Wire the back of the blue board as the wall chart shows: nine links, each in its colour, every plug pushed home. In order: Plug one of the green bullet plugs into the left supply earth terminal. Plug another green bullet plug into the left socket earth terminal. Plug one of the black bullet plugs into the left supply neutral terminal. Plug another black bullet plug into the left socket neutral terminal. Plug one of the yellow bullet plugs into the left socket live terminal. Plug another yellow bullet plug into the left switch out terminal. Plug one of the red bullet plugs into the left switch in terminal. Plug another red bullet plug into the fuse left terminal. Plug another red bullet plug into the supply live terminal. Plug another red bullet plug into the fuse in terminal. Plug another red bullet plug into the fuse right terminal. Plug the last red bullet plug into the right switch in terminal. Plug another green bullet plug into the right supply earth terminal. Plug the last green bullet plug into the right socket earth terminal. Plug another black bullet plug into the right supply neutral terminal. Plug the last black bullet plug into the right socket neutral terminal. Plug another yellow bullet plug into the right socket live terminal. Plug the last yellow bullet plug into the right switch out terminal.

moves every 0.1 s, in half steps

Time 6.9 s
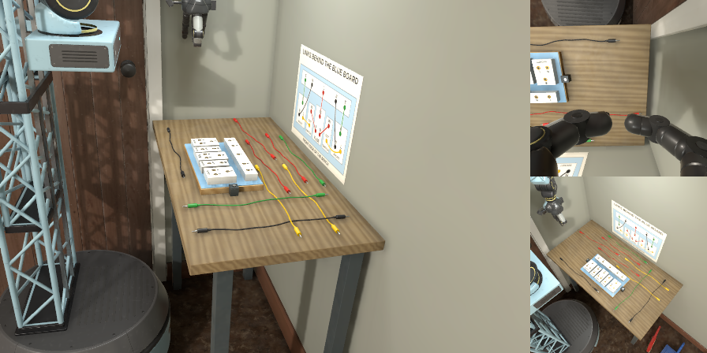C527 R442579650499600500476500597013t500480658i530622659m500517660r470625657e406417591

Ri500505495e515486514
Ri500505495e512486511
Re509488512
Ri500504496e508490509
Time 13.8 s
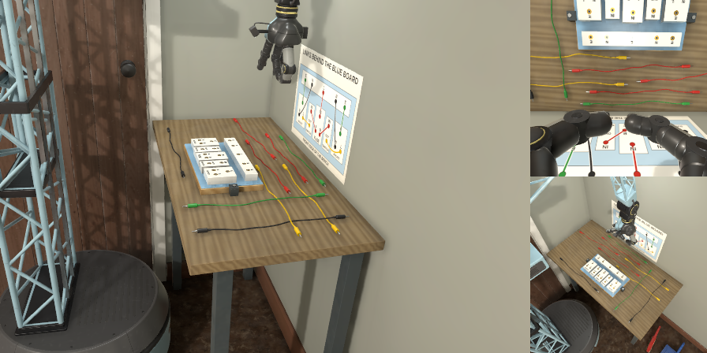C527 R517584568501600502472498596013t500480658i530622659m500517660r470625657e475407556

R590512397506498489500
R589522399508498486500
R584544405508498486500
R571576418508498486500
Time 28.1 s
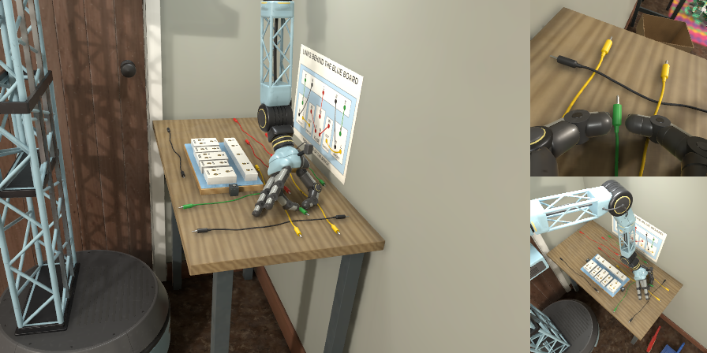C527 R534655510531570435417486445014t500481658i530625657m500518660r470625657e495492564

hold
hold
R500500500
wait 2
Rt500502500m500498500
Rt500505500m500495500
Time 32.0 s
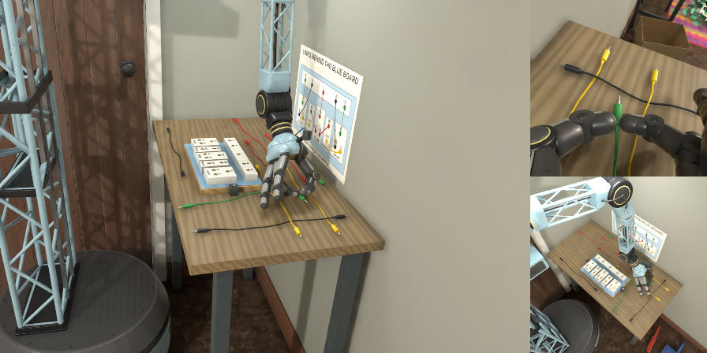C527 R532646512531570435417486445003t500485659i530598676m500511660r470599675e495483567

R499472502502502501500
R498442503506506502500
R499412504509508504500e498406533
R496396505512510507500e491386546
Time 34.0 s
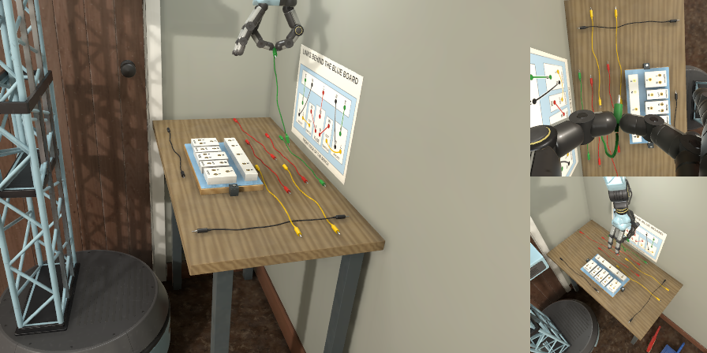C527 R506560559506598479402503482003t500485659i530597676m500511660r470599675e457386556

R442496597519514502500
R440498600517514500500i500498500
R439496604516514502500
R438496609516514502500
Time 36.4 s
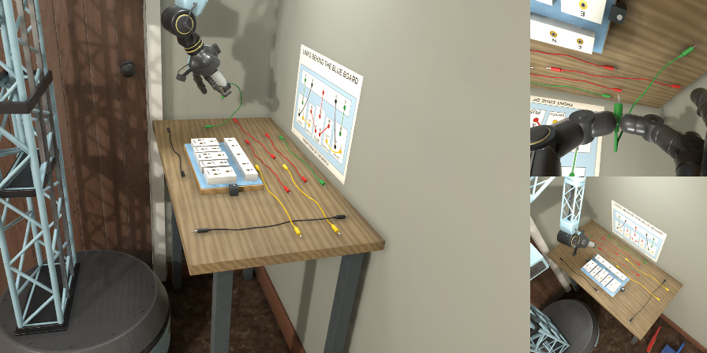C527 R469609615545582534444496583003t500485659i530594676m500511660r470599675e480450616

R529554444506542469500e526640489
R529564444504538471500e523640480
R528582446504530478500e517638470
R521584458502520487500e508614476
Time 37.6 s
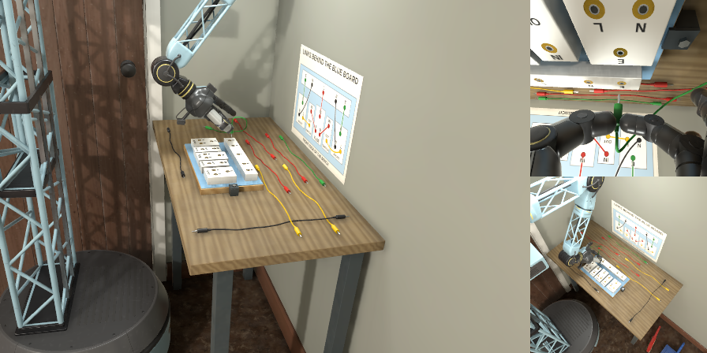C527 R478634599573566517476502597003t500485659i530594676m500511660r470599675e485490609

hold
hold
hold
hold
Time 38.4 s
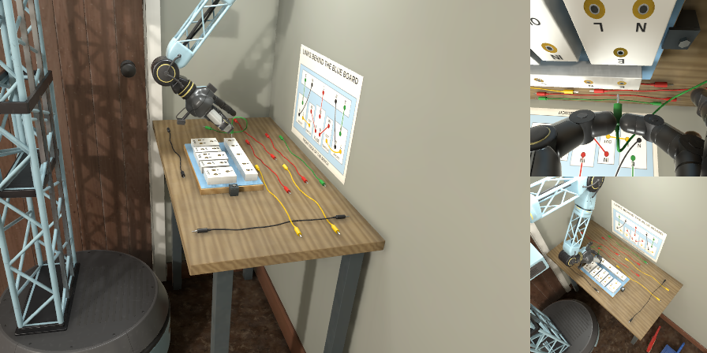C527 R478634599573566517476502597003t500485659i530594676m500511661r470599675e485490609

hold
hold
R494504501500498500500
R490508503499496502500
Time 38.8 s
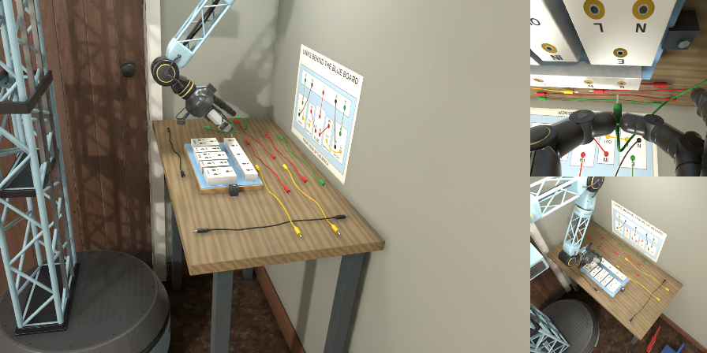C527 R478634599573566517476502597003t500485659i530594676m500511661r470599675e485490610

R492510504
R497508500
hold
R500502500
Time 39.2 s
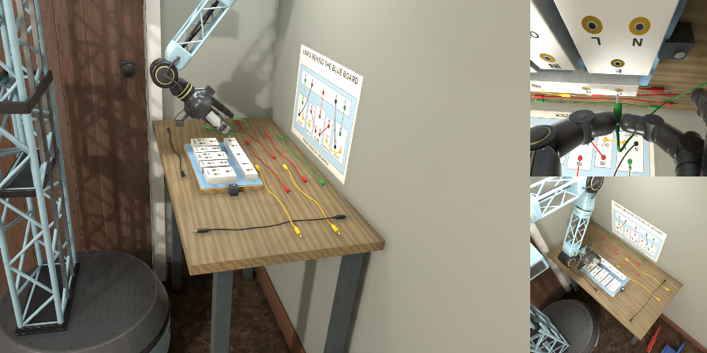C527 R476636599572567517475502597003t500485659i530594676m500511661r470599675e485492610

hold
R500500500
hold
hold
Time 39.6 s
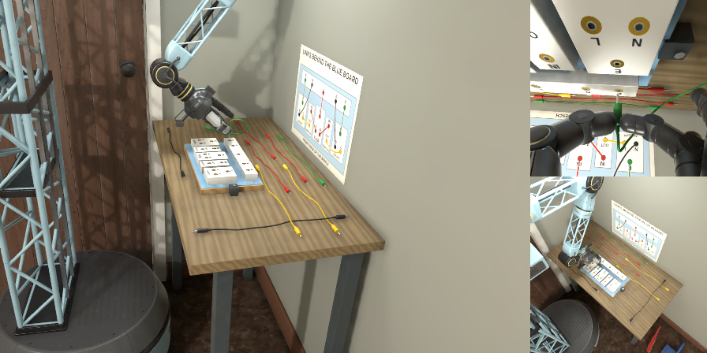C527 R476636599572567517475502597003t500485659i530594676m500511661r470599675e485492610

hold
R500500500502502501500
R501504498508508503500
R501506498512512504500
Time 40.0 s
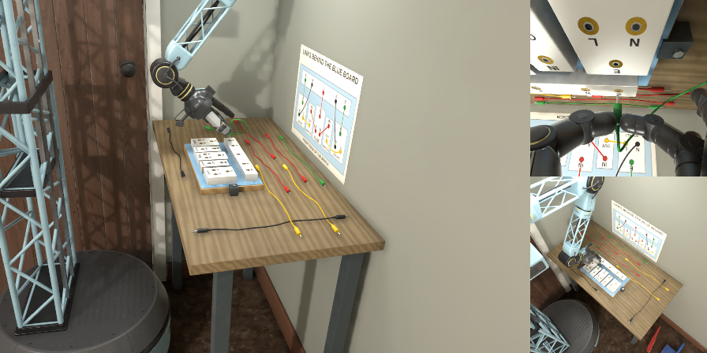C527 R477636599572567517477499597003t500485659i530594676m500511661r470599675e485492609

R501506498
R501506498
R500508500
R500508500
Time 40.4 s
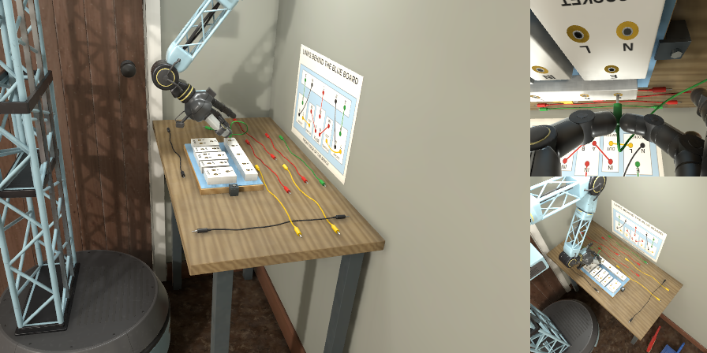C527 R477638599572567517481496598003t500485659i530594676m500511661r470599675e486493607

R498508499
R498508499
R500510500
hold
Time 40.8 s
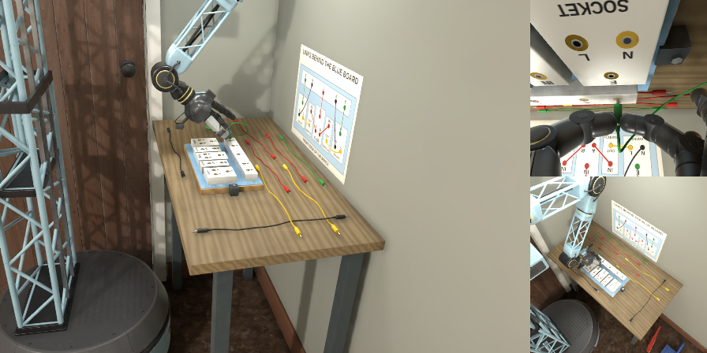C527 R477639599572567517480496598003t500486658i530594676m500512661r470599675e486494607

hold
hold
R500500500m500476484
hold
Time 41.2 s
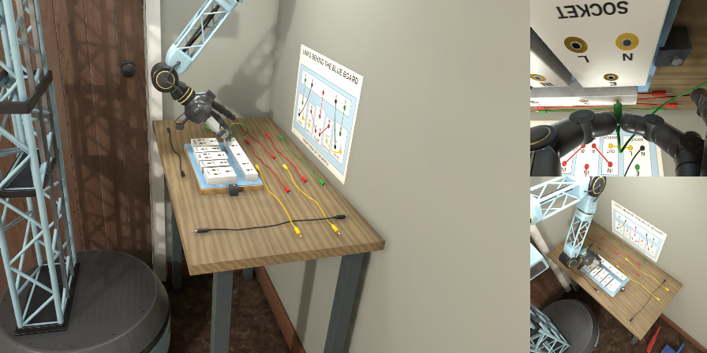C527 R477639599572567517480496598003t500486658i530594676m500512661r470599675e486494607

hold
hold
Rt500511493m500484490
Rt500503499m500496498
R501502498t500499500m500501500
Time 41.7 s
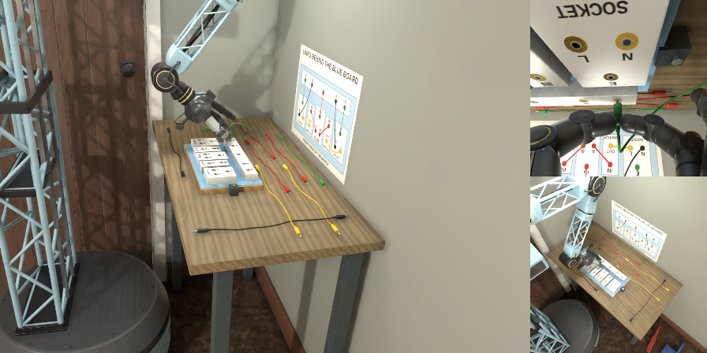C527 R477639599572567517480496598003t500485658i530594676m500511661r470599675e486494607

hold
Rt500498500
Rm500502500
Rt500496500i500502499m500504500r500502499
Rt500495500i500513494m500506500r500512493
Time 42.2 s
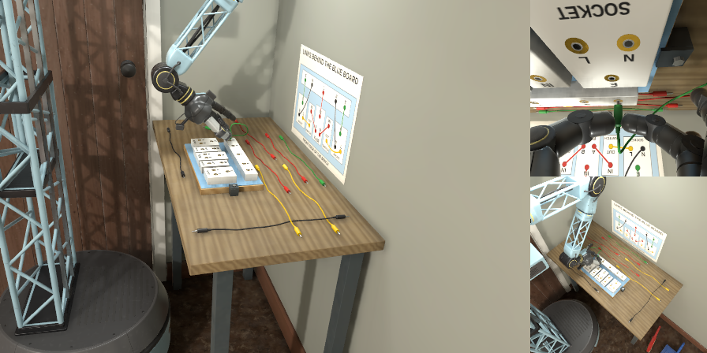C527 R477640599572567517480496598007t500483658i530595676m500514661r470599675e486494607

Rt500497500i500517491m500504499r500514491
Ri500520488r500513491
Ri500518488r500512491
Rr500512490
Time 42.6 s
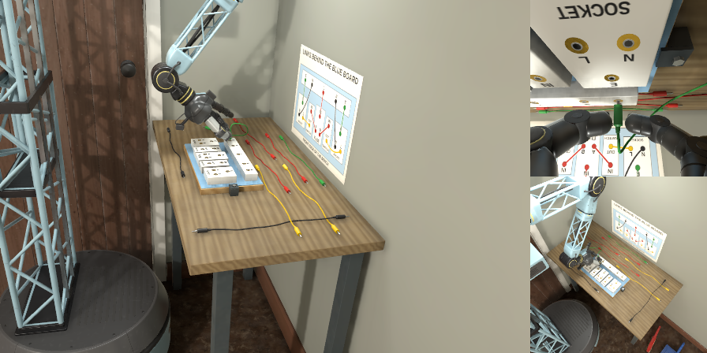C527 R477640599572567517480496598014t500480658i530616664m500517660r470614665e486494607

Ri500508493r500510492
hold
R500498500498500506500i500503498
R502492501493498522500r500501499
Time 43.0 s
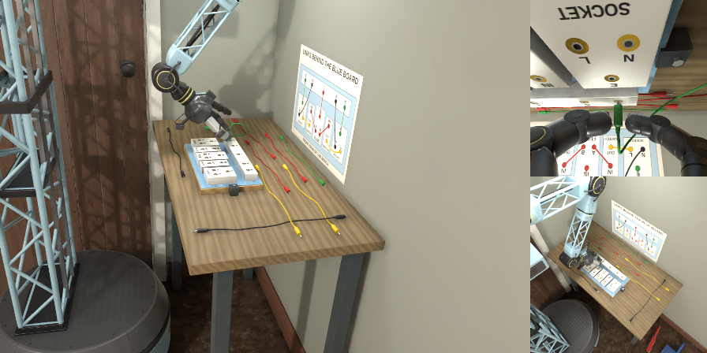C527 R477640599571569517480496598014t500480658i530623658m500517660r470624657e486493607

R503486502488496536500e513396490
R500482503486496542500
R500482503488496543500e509382474
R500486503492496531500e506416475
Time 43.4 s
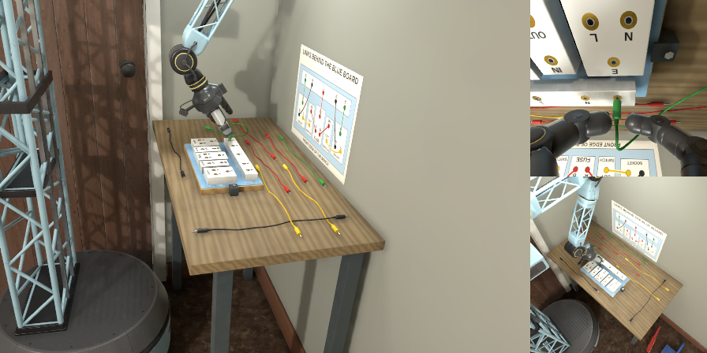C527 R477637600549586512478500598014t500480658i530625657m500518660r470624657e488471604

R500494500495498516500
hold
hold
Rt500501500m500499500
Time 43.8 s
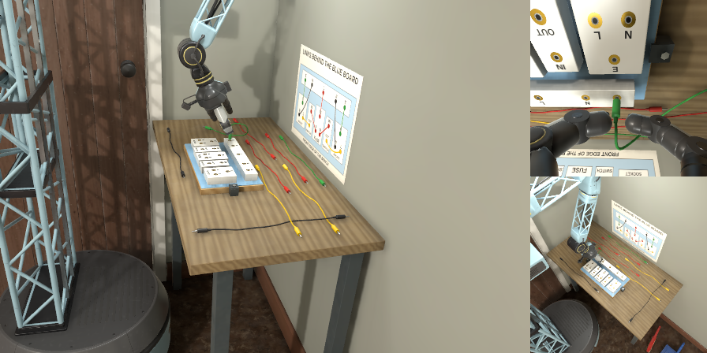C527 R477636600543590510477500597014t500480658i530625657m500518660r470624657e488466603

Rt500505500m500495500
hold
Rt500505500m500495500
Rt500504500m500494500
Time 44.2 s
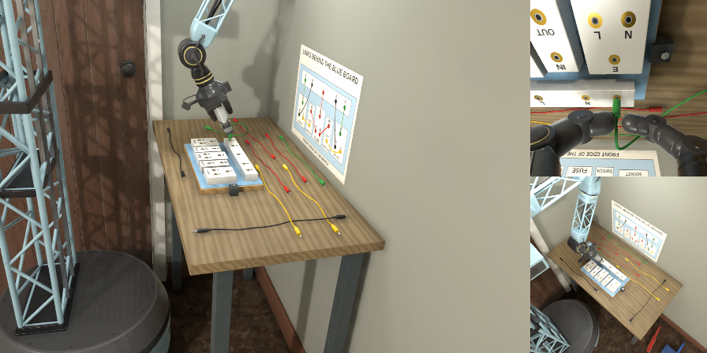C527 R477636600543590510477500597005t500485658i530625657m500513660r470624657e488466603

Rt500504500m500495500
Rt500504500m500495500
Rt500505499
Rt500502498i500499501m500495497r500499501
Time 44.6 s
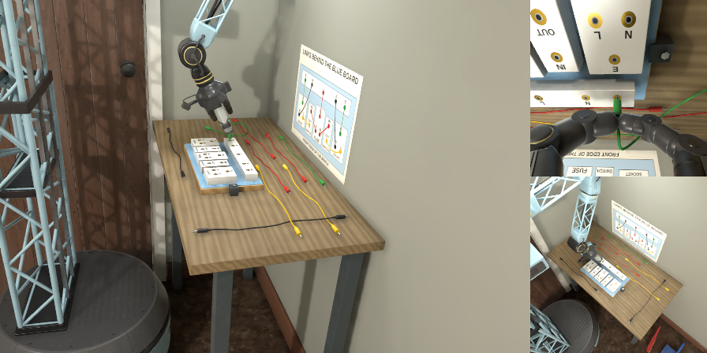C527 R477636600543590510477500597000t500488659i530625657m500509661r470624657e488466603

Rt500507494i500494505m500487491r500494505
Rt500512491i500493506m500479485r500493506
R500502500t500514490i500492506m500476483r500492506
R500508500t500515490i500492506r500492506
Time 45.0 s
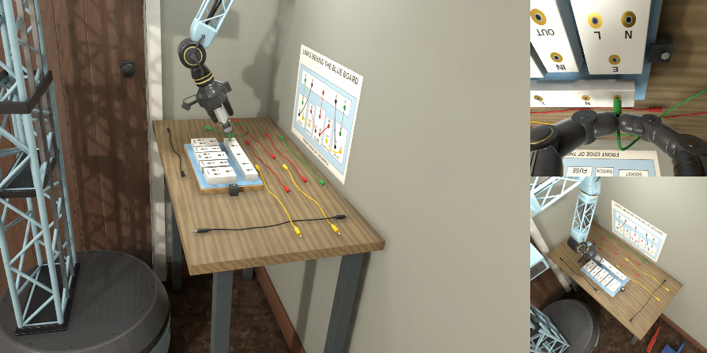C527 R477636600543590510477500597000t500488658i530619661m500509661r470619661e488466603

R500512500i500492506r500492506
R500516500i500492505r500492505
R500520500500500500500i500492505m500475483r500492505
R500524500i500492505r500492505
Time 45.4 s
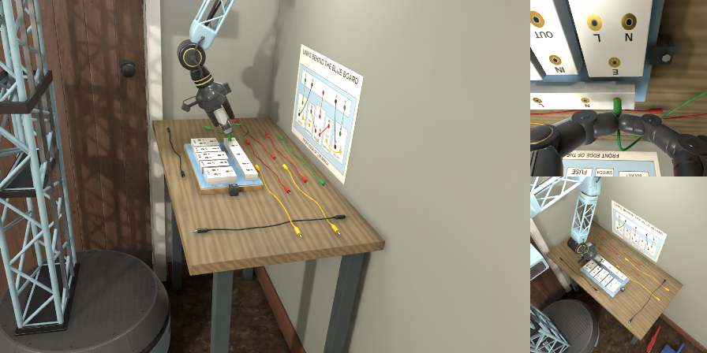C527 R476637600543590510477500597000t500488658i530610668m500509661r470610668e488468604

R502518501i500492505r500492505
Ri500492505r500492505
Ri500492504r500492504
hold
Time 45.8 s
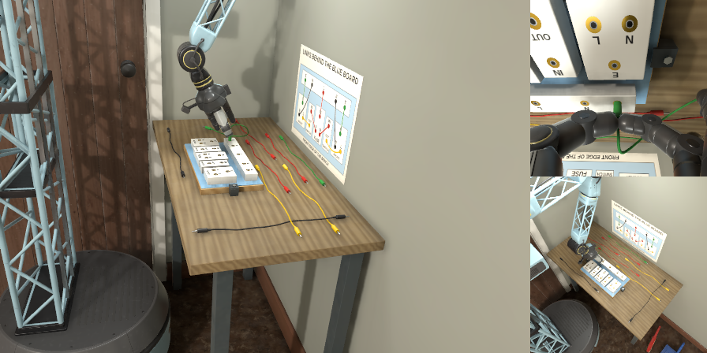C527 R477639600544589510477500597000t500487658i530599674m500509660r470599674e488469604

Rt500513492i500497501m500478486r500497501
R500508503t500506497i500501500m500490495r500501500
R499502502t500499500i500503499m500499500r500503499
R488486499i500503499m500501500r500503499
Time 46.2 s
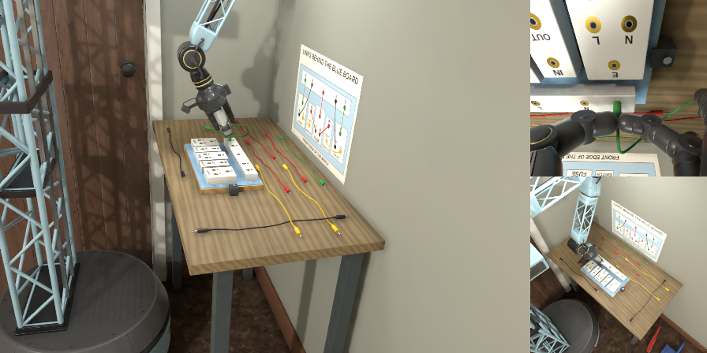C527 R476639600543590510477500597000t500487658i530599675m500508661r470599675e488469604

R472466494t500499500e500476497
R440444487t500497500i500509495m500505500r500509495e497472500
R413432482499502502500t500494500i500515490m500507500r500515490e494470508
R417444510492512511500t500494500i500519487m500508500r500519487e480448540
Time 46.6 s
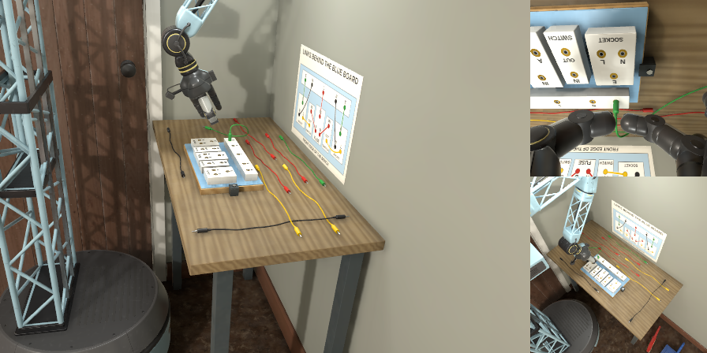C527 R462626597542590509479501598007t500483658i530609669m500514660r470609669e487463604

R442462547483522522500i500515489r500515489
R465482566482528531500i500511492m500503500r500511492e451412576
R482496567482530534500i500507495r500507495e454424561
R496502559485530534500r500504497e447442568
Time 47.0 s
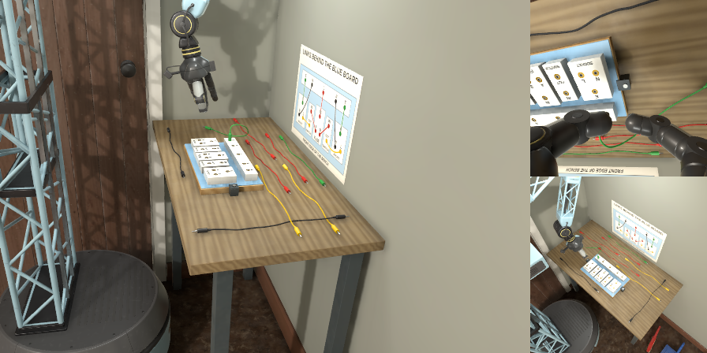C527 R455623609522597490497511599014t500480658i530624658m500518661r470624658e479448618

R501506558492528534500i500501499e446456569
R501508558499526534500i500502498r500501499
R502508554504524535500
R502510554510526537500
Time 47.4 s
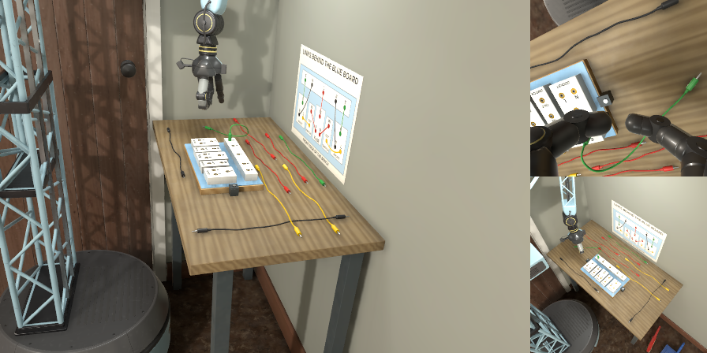C527 R455625619499599487511513599015t500480658i530623659m500518661r470624658e469441631

R504514565520528543500e504514501
R503518570528528546500r500502498e549532444
R505524564531528548500e569556422
R504532568537530550500e577586408
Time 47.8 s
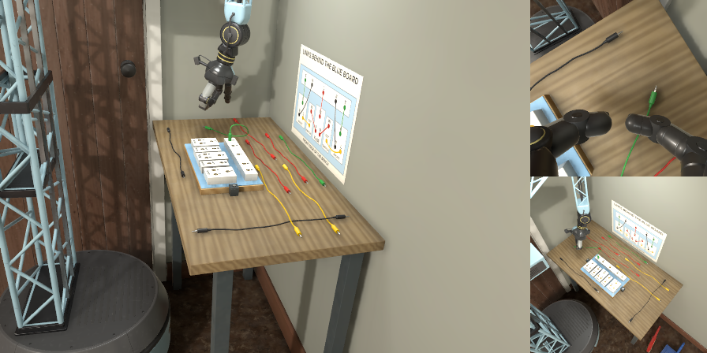C527 R454630635463592510530502595015t500480658i530623659m500518661r470623659e474447626

R499540574541532548500
R501554566537526540500e572624384
R502570547533520530500e554636398
R501576536529514522500
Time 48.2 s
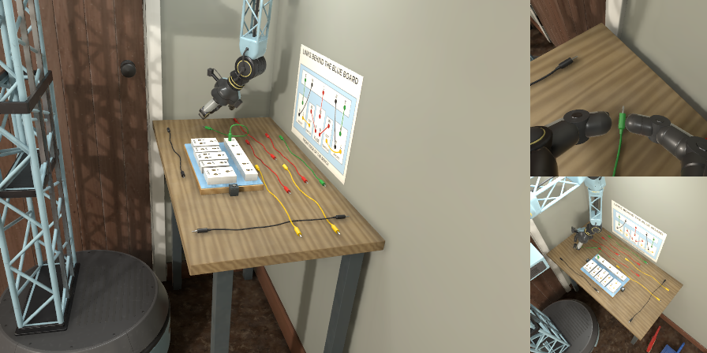C527 R453642648444574538547490588015t500480658i530623659m500518661r470623659e487472607

R499564524519510512500
R500548510
R500526500
hold
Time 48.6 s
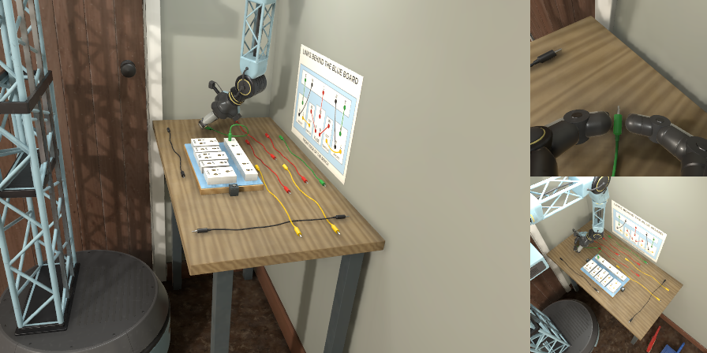C527 R453650651443570543550487586015t500480658i530623659m500518661r470623659e489487601

hold
hold
hold
R503504502502500501500
R505508504
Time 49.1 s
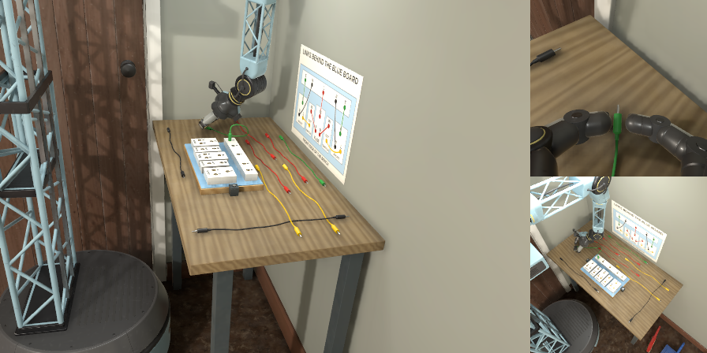C527 R453650651443569544550487586015t500480658i530623659m500518661r470623659e489488600

R506510502
R504510501
R502510501
R502510501
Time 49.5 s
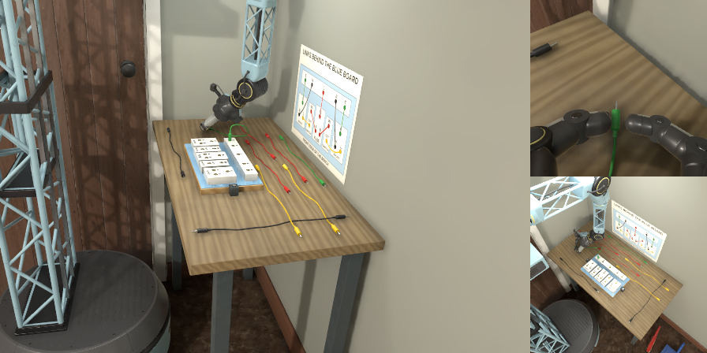C527 R454653651443569544550487586015t500480658i530623659m500518661r470623659e489490601

R502510501
R500510500
R500510500
R500498500
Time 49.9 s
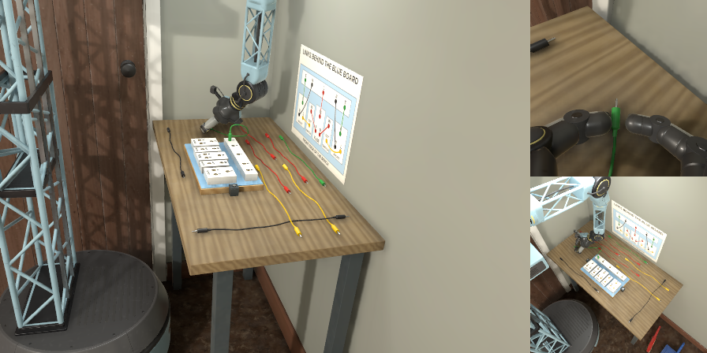C527 R454654651443569545550486586015t500480658i530623659m500518661r470624657e488492600

Rr500502498
hold
hold
Rr500502498
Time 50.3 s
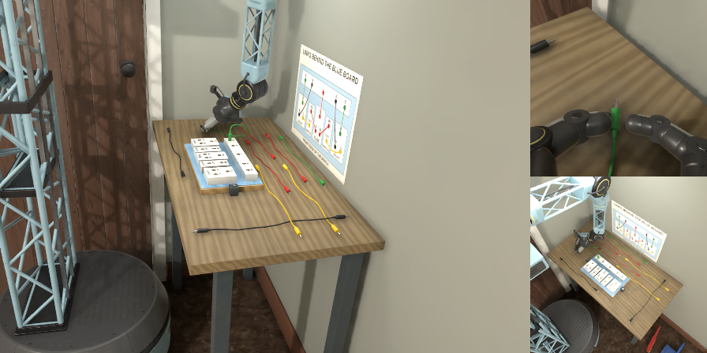C527 R454654651443569544550486586015t500480658i530623659m500518661r470624658e488492601

hold
Rt500501500i500502498m500499500r500501499
Rt500504500m500495500
R501500498t500505500m500494500
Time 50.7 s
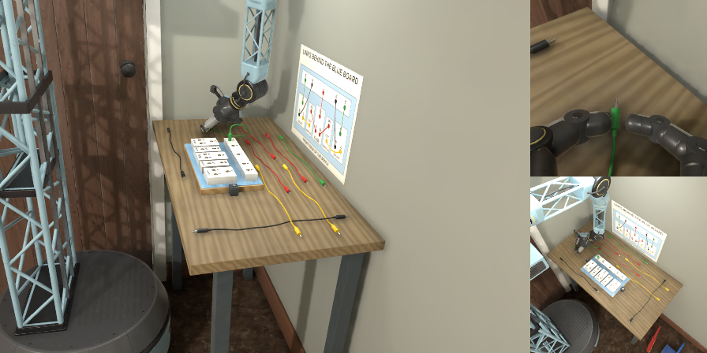C527 R454654651443569544550487586013t500481658i530622659m500517661r470623659e488491601

Rt500505500m500494500
Rt500504500m500494500
Rt500504500m500494500
Rt500500499m500497498
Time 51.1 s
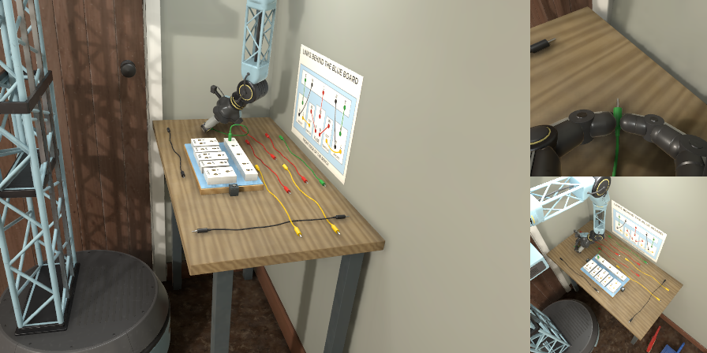C527 R455654651443569544550486586004t500485658i530622660m500512661r470623659e488491601

Rt500505496i500500499m500488492r500499500
Rt500511492i500497503m500480485r500496503
Rt500515490i500493505m500477483r500493506
Ri500493505r500494505
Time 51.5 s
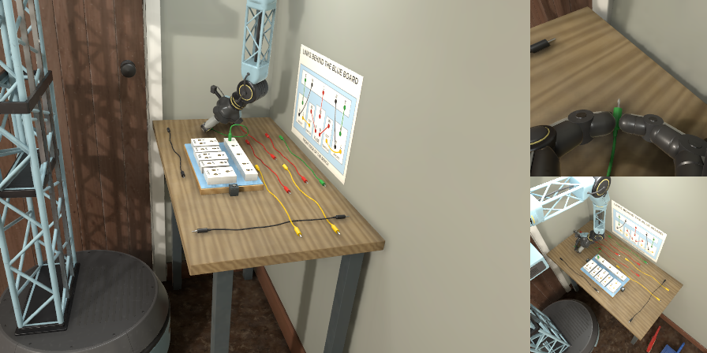C527 R455654651443569544550486586003t500484659i530618663m500510660r470616664e488492601

R498496499t500517489i500492506m500476484r500494504
R498492499i500492505r500494504
R501484498i500492505r500495504
R505476496i500494504m500477485r500493505
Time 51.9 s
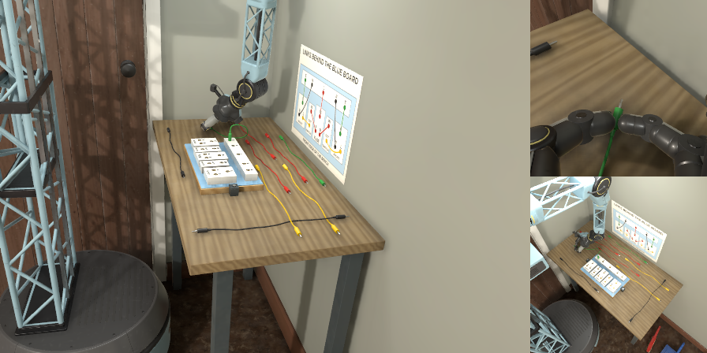C527 R454653651443569544550486586002t500484660i530609669m500509660r470611668e489490600

R511466496t500518487i500493504m500478486r500494504
R513462492r500497502
R512472494i500497502r500501499
Ri500497501r500501499
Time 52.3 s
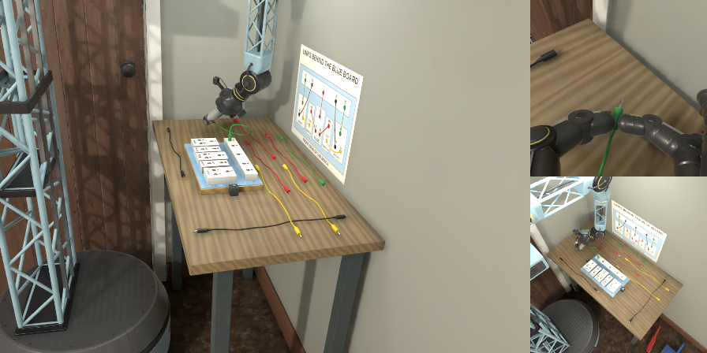C527 R457645650443569544550486586002t500484660i530601674m500509660r470606672e490483599

hold
Ri500499500r500497502
R501498498i500497501m500479487r500496502
R502486491498494493500
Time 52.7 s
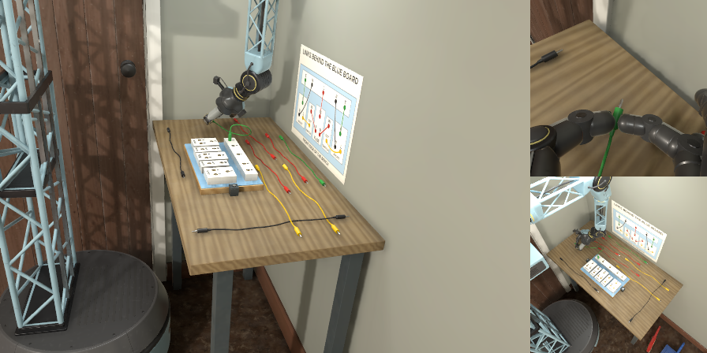C527 R457645650443569544550487586002t500484660i530599674m500509660r470605672e490483599

R502466481493484482500
R500448470488470469500t500518486i500497501r500497501e490396527
R500438460487460458500e489376512
R500434453487456450500r500496502e485376504
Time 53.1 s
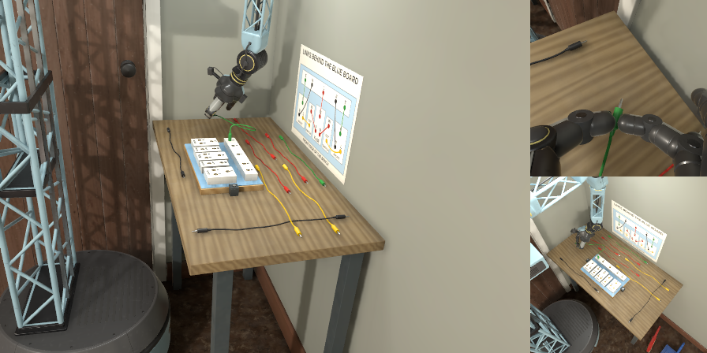C527 R458636643452583529529484594002t500484660i530595676m500509659r470600674e489464601

R501440448492454447500r500496502e482386501
R501448448496452445500
R499458444499452444500
R498468439504450445500
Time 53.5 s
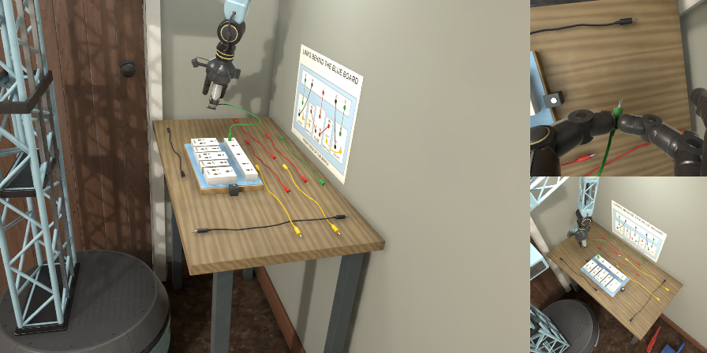C527 R459625632482597516489482598002t500484660i530594676m500509659r470596676e486445598

R499474434507450448500m500480488r500498500
R501482436508452449500
R501488438510454450500
R500492443510456450500
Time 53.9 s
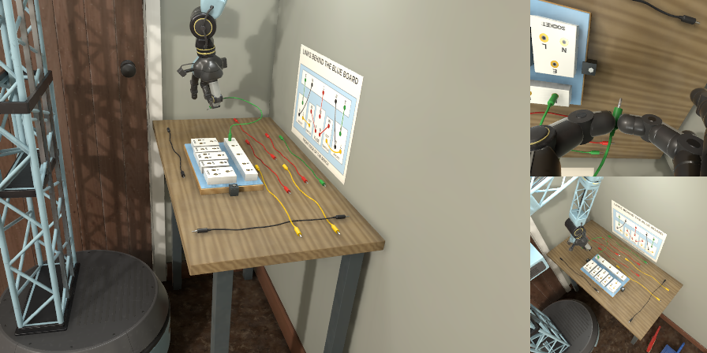C527 R460621618512597521449488585002t500484660i530594676m500509659r470594676e489445587

R499496444512462451500e526566442
R498500449512464451500e530590417
R502506444512464447500t500519485m500480489e527612418
R502510441516460445500e518626426
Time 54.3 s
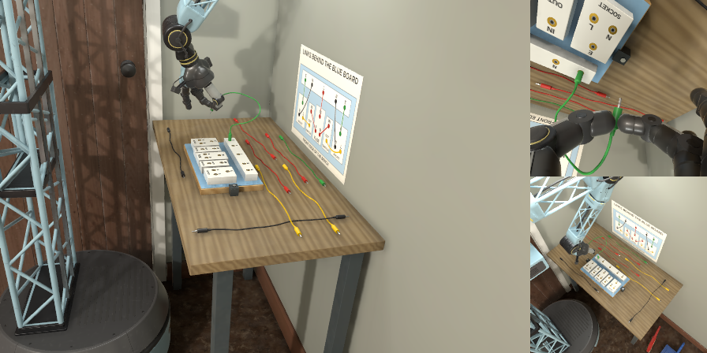C527 R461620607538585536426504567002t500484660i530594676m500509659r470594676e494461573

R500524440518460446500
R500552440517468458500
R500572450513476470500
R499564472508486483500e488600469
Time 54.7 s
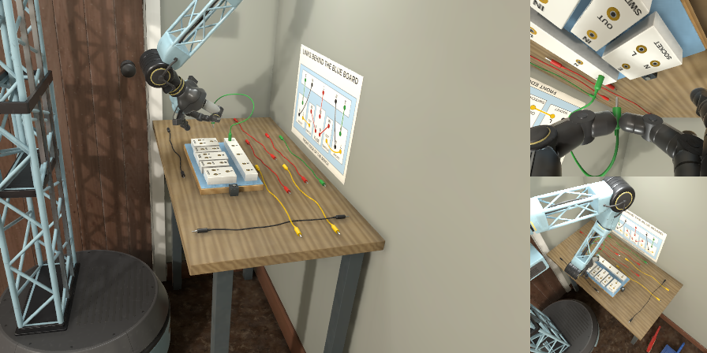C527 R462629596550567556416522549002t500486658i530594676m500511663r470594676e495488562

R497544490t500515488m500476483
R500520497t500510496m500474480
R500506500
Rm500475481
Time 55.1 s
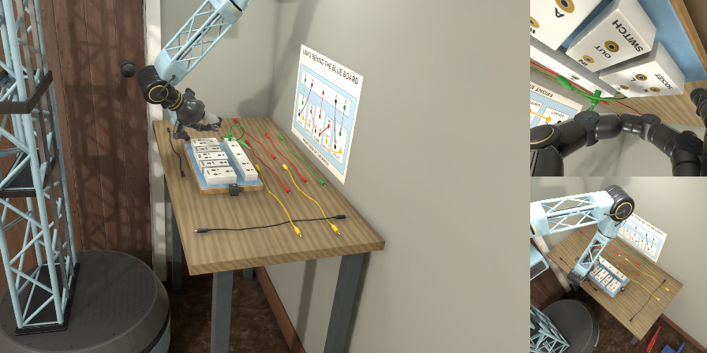C527 R462635594550564558415524547000t500491654i530594676m500508662r470594676e494495560

Rt500511495
hold
hold
Rm500475481
